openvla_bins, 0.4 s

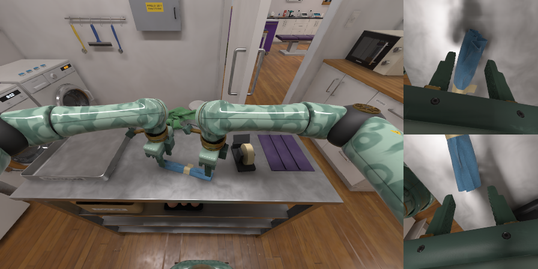R 30 109 462, 0 71 70, 31 -67 68, 49. L -137 90 511, 0 71 71, 26 -68 68, 44. Base. Head 0 45. Camera 478, 0 -71 -71

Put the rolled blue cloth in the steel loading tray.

123 147 142 128 126 124 112 126 135 134 128 128 128 102 128 128 128 128 128
